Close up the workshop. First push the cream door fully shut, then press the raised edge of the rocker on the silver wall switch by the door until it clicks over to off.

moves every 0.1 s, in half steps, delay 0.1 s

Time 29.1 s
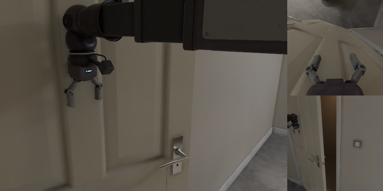C515 R459542393500600500435500424070e479494377

hold
R500504500
R500516500e500516500
R500530500e500530500
R500544500e500538500
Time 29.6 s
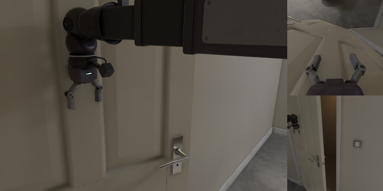C515 R459546392500600500435500424070e479497377

R500554500e500544500
R500556500e500544500
R500556500e500544500
R500556500e500542500
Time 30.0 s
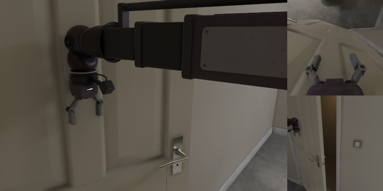C515 R459556392500600500435500424070e479507377

R500556500e500542500
R500554500e500542500
R500554500e500542500
R500548500e500544500
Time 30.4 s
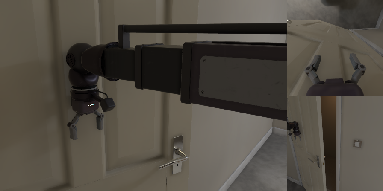C515 R459566392500600500435500424070e479517377

R498534500e500534500
hold
hold
R507498503500500500460
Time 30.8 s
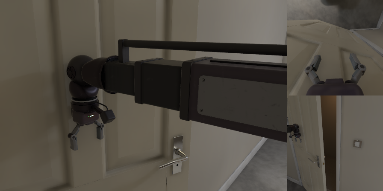C515 R459570392500600500435500424070e479522377

R533500515505504505460
R560500528508508511460
R579498537510508512460
R586496540512508512460
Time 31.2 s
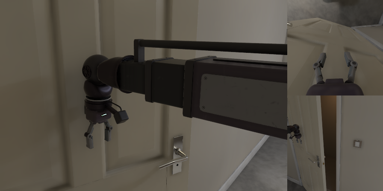C515 R468570397495600504432500427041e487522378

R587496544512510512466
R589494548512510512500
R592494551514510512500
R592492551516510511500
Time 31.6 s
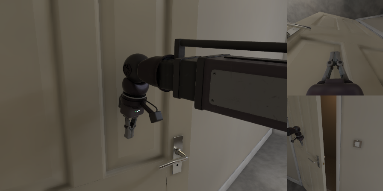C515 R491569408485598516426499433000e514521381

R590492554516510511500
R589490556514512512500
R583490557514510512500
R575488558516508509500
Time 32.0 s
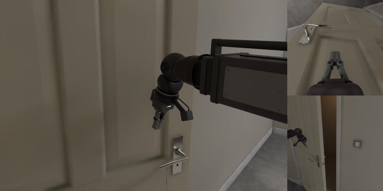C515 R510567420477593528421499438000e534521385

R567488560516508509500
R559488559516508509500
R549486559516508509500
R536484555516506509500
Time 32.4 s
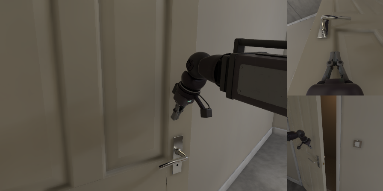C515 R523565431473588538418500442000e544522389

R523484549514504510500
R510484547514504510500
R496484545514502508500
R481484544511500506500
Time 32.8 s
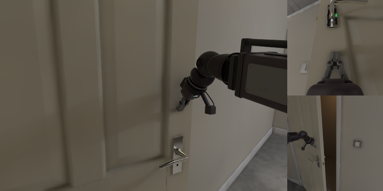C515 R527561442468582548417499445000e551522394

R469486554511500506500
R459488560511500506500
R453488567509500507500
R449488570509500507500
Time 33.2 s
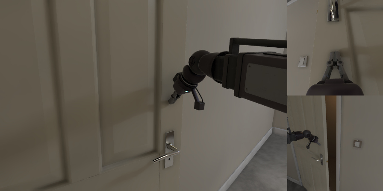C515 R520558454464576555417500445000e547521402

R445490572507500505500
R445492572507500505500
R443492569505498503500
R440494565505498503500
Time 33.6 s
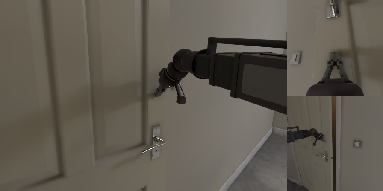C515 R508556470461571559417500445000e537521416

R443494560
R449496555502498502500
R455498544
R461498535
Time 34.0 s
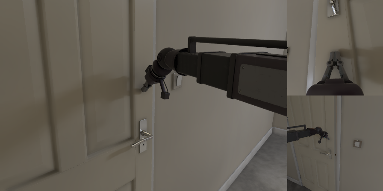C515 R495555484459569559418500443000e524521432

R470498527
R476500524
R479500520
R472500525
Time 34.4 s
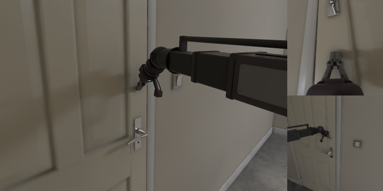C515 R491555488460570559418500443000e520522437

R472500525
R477500520
R498502502500500500510
R498502502500500500505
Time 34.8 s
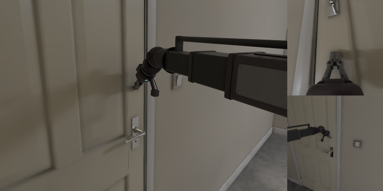C515 R488555490459570559418500443000e518521438

hold
hold
hold
R520500488
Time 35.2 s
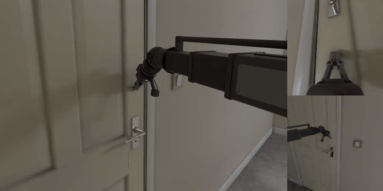C515 R489556490460570559418500443000e518521438

R545500476
R574500479500498500500
R592498494
R596500516500496500500
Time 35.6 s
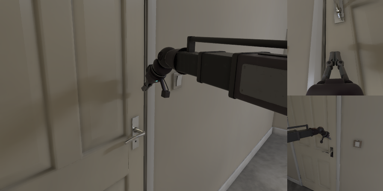C515 R503555486459570559418500443000e532521434

R593500535500496500500
R589500548500496500500
R586500554500496500500
R581500561500496500500
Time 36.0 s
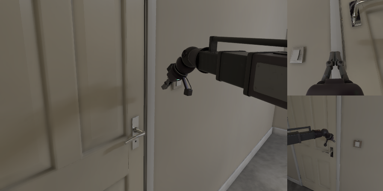C515 R521555494457570557420500440000e546521440

R576500566500496500500
R573500571500496500500
R569500573500496500500
R564500578500494500500
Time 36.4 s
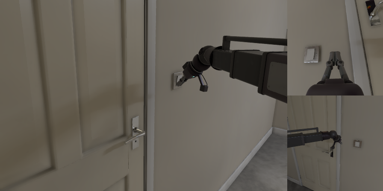C515 R538555509455569556422500437000e561521455

R559498583
R551498587502496500500
R542500590502496500500
R519500588500496500500
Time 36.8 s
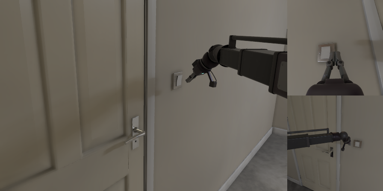C515 R551555528452569554425500434000e574521473

R500500581
R484500562500498500500
R476500541
R478498526
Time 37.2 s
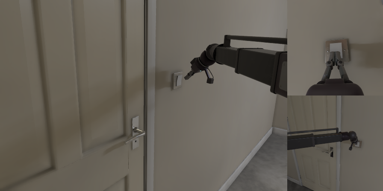C515 R550555544451569553426500433000e575521491

R483498517
R484500513
R486500511
R486500511
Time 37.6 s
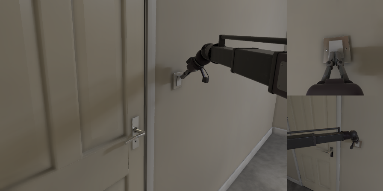C515 R546555548451569553426500433000e571521496

R486500511
R490500510
R495500505
hold
hold
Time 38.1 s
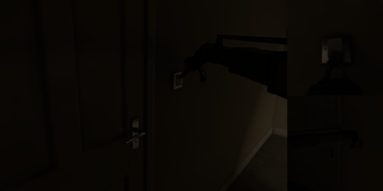C515 R545555549451569553426500433000e569521498

R517500483500500500540
R540500461500500500540
R553498440500500500540
R555498430500500500540
R550500427500500500540
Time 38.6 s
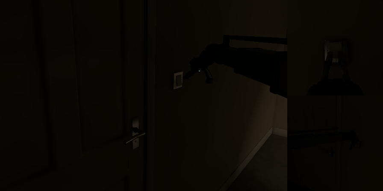C515 R553555539451569553426500433025e579521486

R543500430500500500538
R532500440
R521500454
R510500476
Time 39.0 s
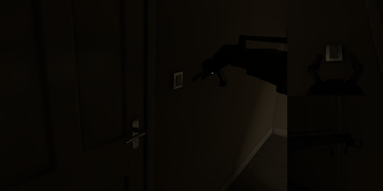C515 R561555526451569553426500433068e584521475

R503500493
hold
hold
R500500500
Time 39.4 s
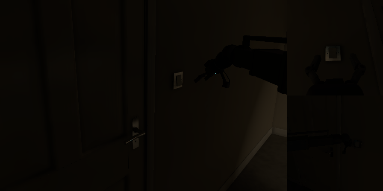C515 R563555523451569553426500433070e586521471

hold
hold
hold
hold
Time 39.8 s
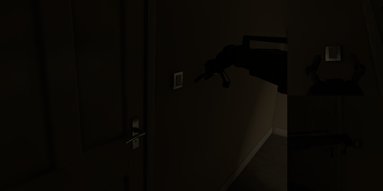C515 R563555523451569553426500433070e586521472

hold
hold
hold
hold
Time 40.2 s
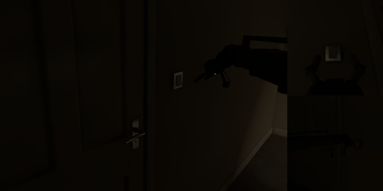C515 R563555523451569553426500433070e586521472

done
